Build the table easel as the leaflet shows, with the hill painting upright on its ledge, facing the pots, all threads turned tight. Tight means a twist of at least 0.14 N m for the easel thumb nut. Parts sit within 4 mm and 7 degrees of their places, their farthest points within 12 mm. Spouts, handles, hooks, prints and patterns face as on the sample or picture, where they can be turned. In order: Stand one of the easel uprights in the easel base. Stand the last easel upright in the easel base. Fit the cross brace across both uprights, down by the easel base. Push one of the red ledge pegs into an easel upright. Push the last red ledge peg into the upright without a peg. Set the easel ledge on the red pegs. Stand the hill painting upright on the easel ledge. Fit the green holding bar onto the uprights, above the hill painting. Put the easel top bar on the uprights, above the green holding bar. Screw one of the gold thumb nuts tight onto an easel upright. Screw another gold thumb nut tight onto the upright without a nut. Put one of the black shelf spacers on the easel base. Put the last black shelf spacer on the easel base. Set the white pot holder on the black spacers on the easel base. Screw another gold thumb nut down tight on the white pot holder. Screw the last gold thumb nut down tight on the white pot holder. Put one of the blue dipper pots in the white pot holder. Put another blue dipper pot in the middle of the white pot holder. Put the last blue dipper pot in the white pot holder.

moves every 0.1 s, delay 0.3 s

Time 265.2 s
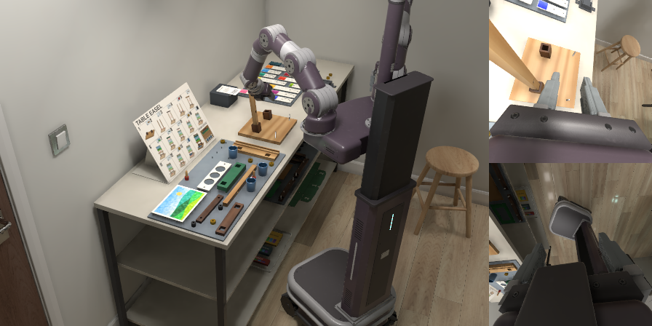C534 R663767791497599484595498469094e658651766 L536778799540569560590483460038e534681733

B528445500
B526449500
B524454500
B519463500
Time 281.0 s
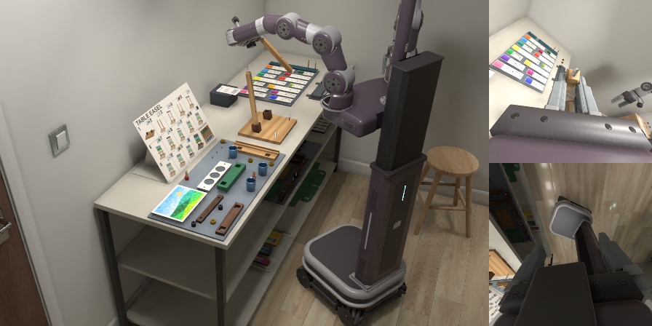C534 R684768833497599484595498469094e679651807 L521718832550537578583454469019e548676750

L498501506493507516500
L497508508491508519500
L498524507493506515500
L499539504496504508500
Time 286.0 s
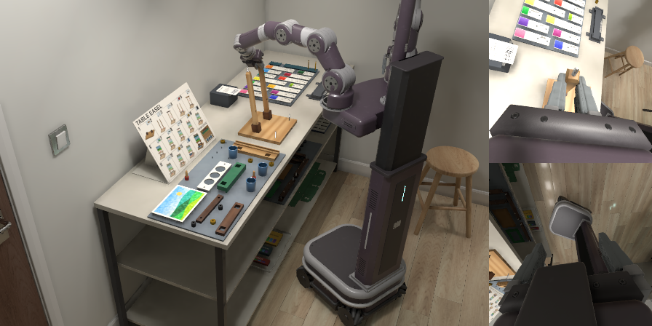C534 R684768833497599484595498469094e679651807 L523758837539573556590483460019e548688761

L501498498
hold
L499497497
L496490492
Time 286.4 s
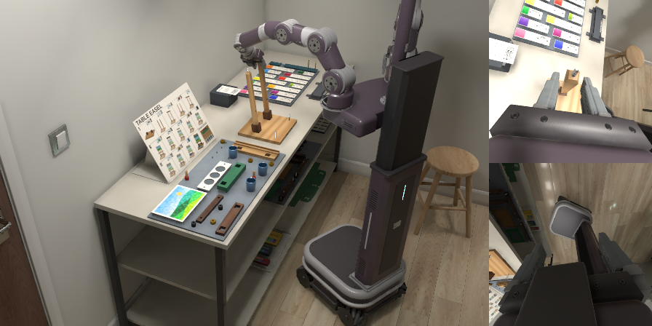C534 R684768833497599484595498469094e679651807 L524758837539573556590483460038e548688761

L492482486500499499522
L488478484500496496500
L487478487501492491500
L486484493501486485500
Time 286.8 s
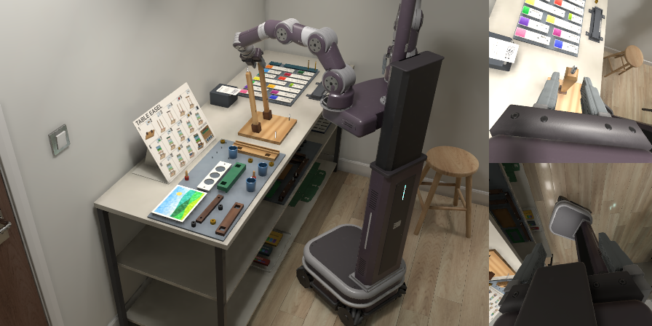C534 R684768833497599484595498469094e679651807 L522754834539573556590482461043e548685759

L486490500501480481500
L486493503502478479500
L486493503502478479500
L486493502502478479500
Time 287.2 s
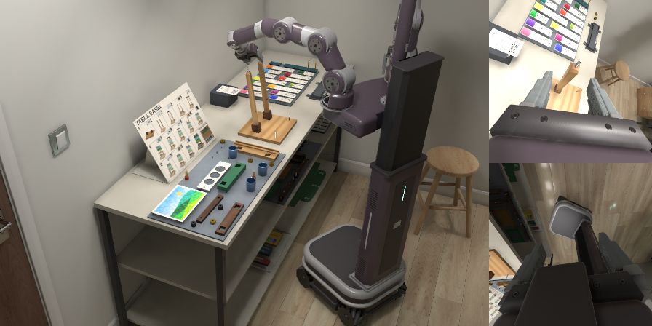C534 R684768833497599484595498469094e679651807 L516747831541566563591468475060e545684756

L484493501503478479500
L483493499503479478500
L482493498503480478500
L480493497503480477500
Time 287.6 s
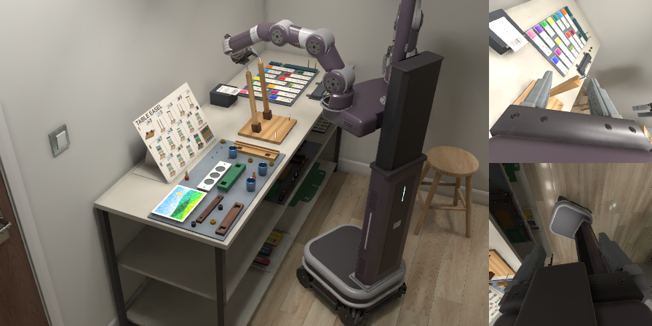C534 R684768833497599484595498469094e679651807 L509744832535550579577437505060e541686752

L480494496504481478500
L482494496504483481500
L484495495503486483500
L487496496503489486500
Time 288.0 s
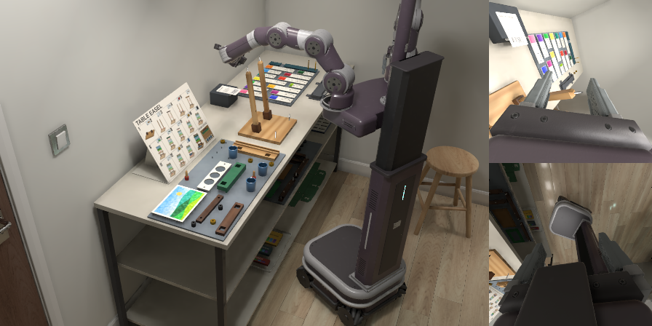C534 R684768833497599484595498469094e679651807 L500742831525536590548414520060e539688749

L487496495503490487500
L483495493505487483500
L478494490506484478500
L476495488507484476500
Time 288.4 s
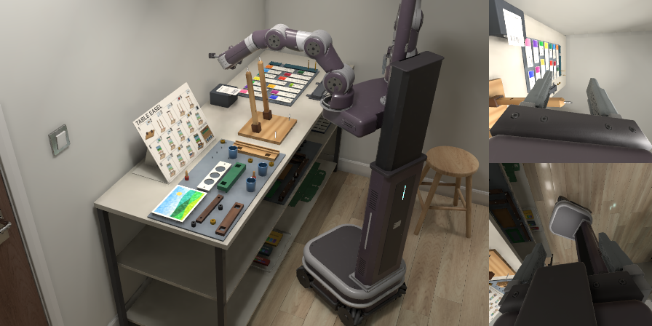C534 R684768833497599484595498469094e679651807 L493740830515527595522405523060e537689747

L474495486508484476500
L474496485508484476500
L475496484509485477500
L478497484508487480500
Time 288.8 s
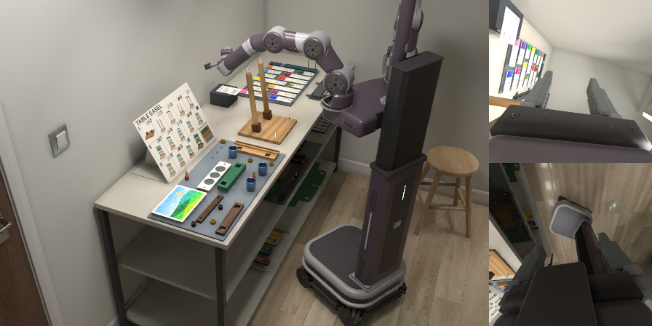C534 R684768833497599484595498469094e679651807 L483739825500514599484402514060e535690744

L482498485507489483500
L485498488506491487500
L485498487507491487500
L481499482509489483500
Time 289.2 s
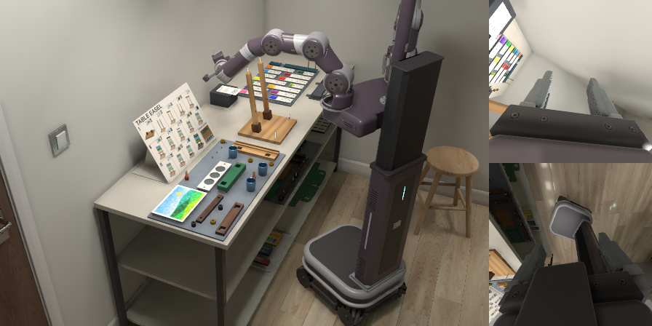C534 R684768833497599484595498469094e679651807 L473738818483505598454412497060e533691741

L477500477512487478500
L474500474514486477500
L474500472514486478500
L476502470515486478500
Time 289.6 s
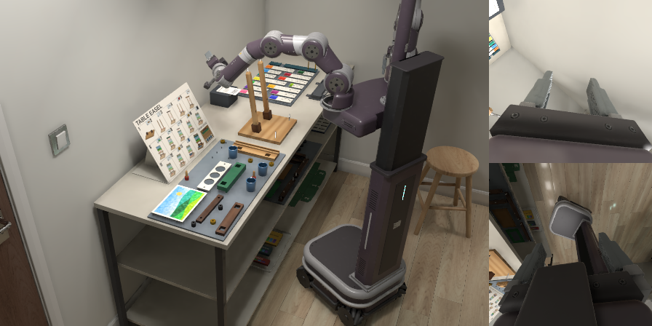C534 R684768833497599484595498469094e679651807 L464738811468499595434428477060e532693739

L477503469516486478500
L478504467517487479500
L478505465518487480500
L479506463519487480500
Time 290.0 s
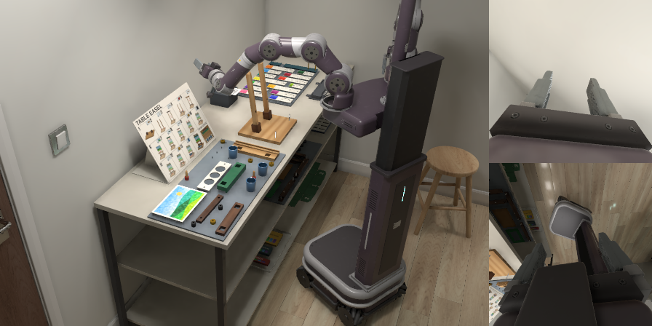C534 R684768833497599484595498469094e679651807 L453739798448492585423461450060e530694736

L483505467517488483500
L491503481510493491500
hold
L501498500
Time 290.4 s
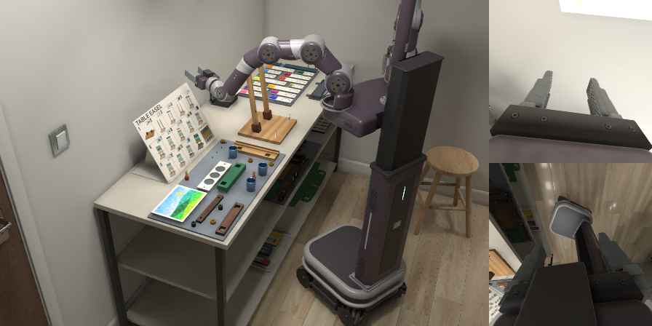C534 R684768833497599484595498469094e679651807 L444742783431489571428500430060e529696732

hold
hold
L502499499500500500500
L502498500
